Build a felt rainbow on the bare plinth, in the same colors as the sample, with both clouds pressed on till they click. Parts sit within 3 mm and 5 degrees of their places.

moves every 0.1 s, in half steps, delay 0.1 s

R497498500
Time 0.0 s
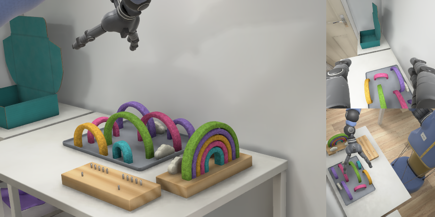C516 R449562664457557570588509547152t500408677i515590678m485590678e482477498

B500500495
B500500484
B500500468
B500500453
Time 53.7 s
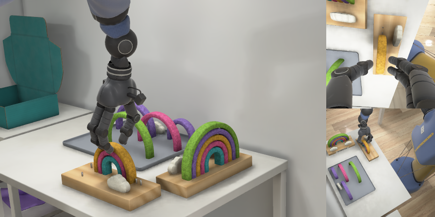C516 R457609579484598514431499427039t500469676i515530678m485530678e464477468

R519440583504500504500e499480552
R522458599505500506500e507492567
R522472604505500506500e512506573
R522480607507500505500e514516574
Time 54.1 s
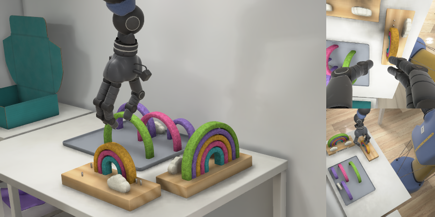C516 R462598597481597516432499427039t500469676i515530678m485530678e465474482

R522484607507502505500e514520574
R519488607508502506500e514522577
R518492608508500506500
R519494610508500506500
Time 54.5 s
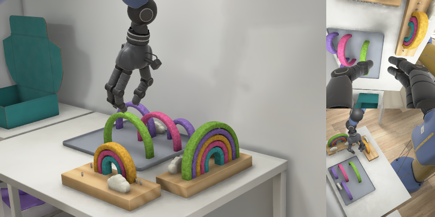C516 R467595620477595520431499428039t500469676i515530678m485530678e467477500

R519498610507502505500
R519500607507502505500
R518502608508502503500
R518506608510500505500e499538585
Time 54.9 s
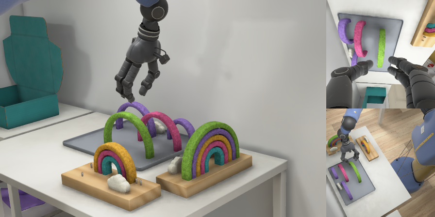C516 R471595644472593524431498428039t500469676i515530678m485530678e468484519

R516508610508500506500
R515512608507502505500
R512518608508502503500
R508526604507502502500
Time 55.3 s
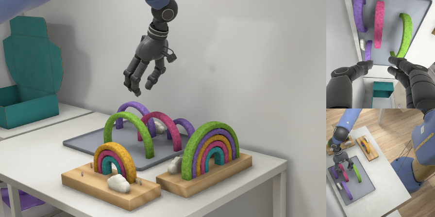C516 R475598667468590529431498428039t500469676i515530678m485530678e465493539

R499534582504502502500
R488542549
R486536521
R491518505
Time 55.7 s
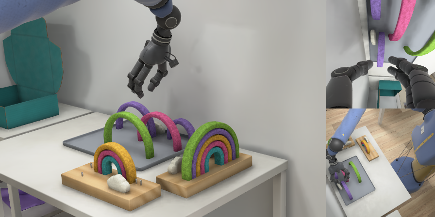C516 R474606682467589530431498428039t500469676i515530678m485530678e463501550

R496504501501500499500
hold
hold
hold
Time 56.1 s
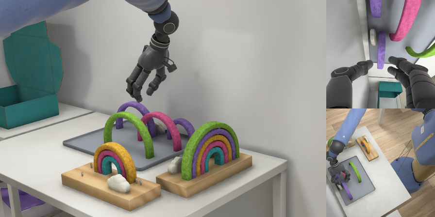C516 R474607683467589531431499428039t500469676i515530678m485530678e464501550

R496504501
R494514503501500499500
R488530508
R482540513
R481540518
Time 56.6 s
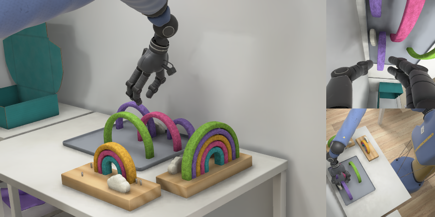C516 R472612683467589532431500428039t500469676i515530678m485530678e464505551

R485532513
R490518507
R494504503
hold
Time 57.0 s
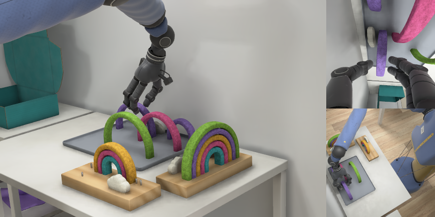C516 R470618686467589532431500428039t500469676i515530678m485530678e464508553

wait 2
Rt500504500i500495500m500495500
hold
Rt500504500i500495500m500495500
Rt500504500i500495500m500495500
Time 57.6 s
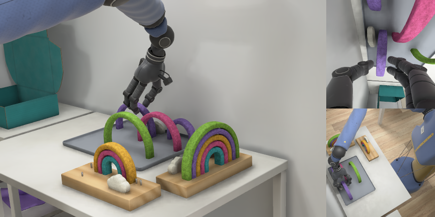C516 R470618686467589532431500428032t500472676i515526678m485526678e464508553

Rt500504500i500495500m500495500
Rt500504500i500495500m500495500
Rt500504500i500494500m500495500
Rt500501500i500499500m500499500
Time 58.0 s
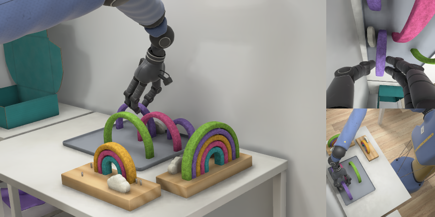C516 R470618686467589532431500428023t500476677i515521679m485521679e464508553

Rt500503499i500497499m500498499
Rt500506498i500496498m500496498
R497486500
R497460500t500506498i500495498m500495498
R497428500
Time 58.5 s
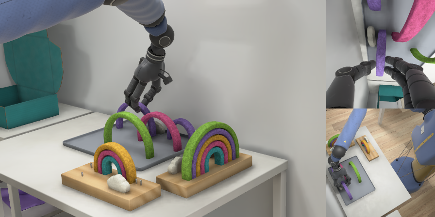C516 R470615686467589532431500428020t500477676i515520678m485520678e464506553

R497404500m500496499
R496396487e485438487
R493400463
R492416435
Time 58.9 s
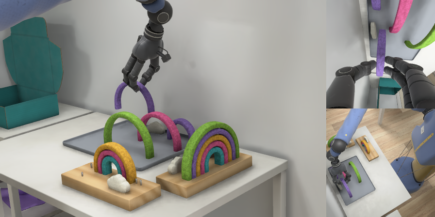C516 R470594682468589532430501428019t500478676i515519678m485519678e462493547

R491436413
R490456400
R489470396
R489478393
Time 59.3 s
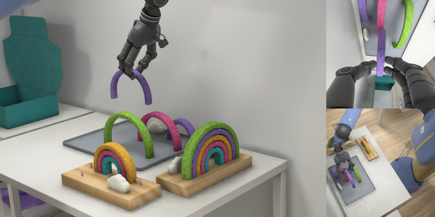C516 R468584662468589532430501428018t500479676i515519677m485519678e466485525

R487486390e513484401
R487494390e509486400
R488496389
R488500389
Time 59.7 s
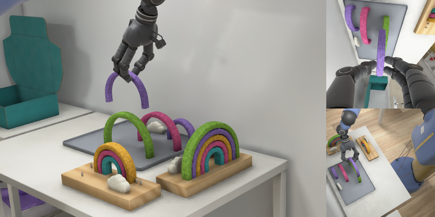C516 R466582638468589532430501428018t500479676i515519677m485519678e468481501

R489502391
R489506391
R488510392e493500406
R488512392
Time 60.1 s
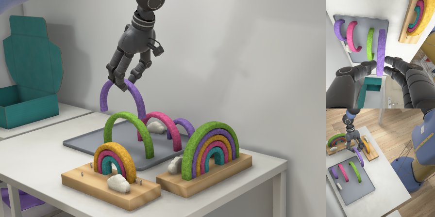C516 R464583615468589532430501428018t500479676i515519677m485519677e468481478

R488514392
R489518391
R489522393e481512411
R490528398496498501500
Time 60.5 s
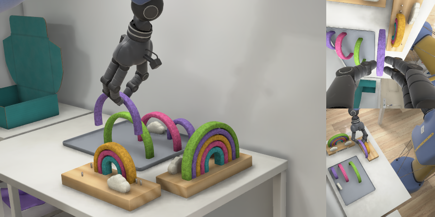C516 R463587591468589532430501428018t500479676i515519677m485519677e464483456

R489536405
R491546427
R495550464
R498540491
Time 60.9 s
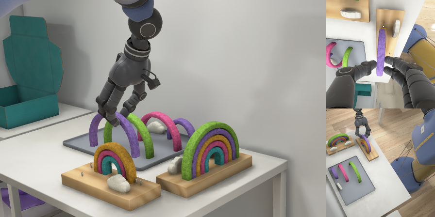C516 R461597575467589531431500428017t500479676i515519677m485519677e463489444

R498522504
R497506503
hold
R497498500
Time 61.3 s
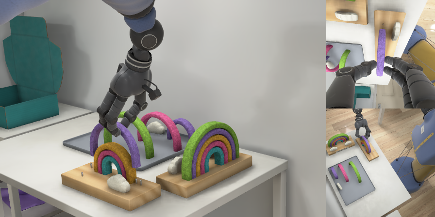C516 R461600576467589531431499428017t500479676i515519677m485519677e463490445

hold
hold
hold
hold
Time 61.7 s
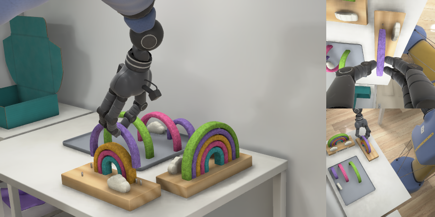C516 R461600576467589531431499428017t500479676i515519677m485519677e464490445

hold
hold
R496496501
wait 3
R497508500504502502500
R496522498507504502500e501524480
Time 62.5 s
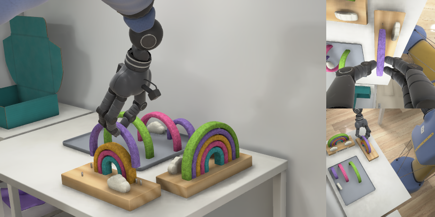C516 R461601576467589532431500428017t500479676i515519677m485519677e464491444

R496528498
R496524501
R497524503
R499522501
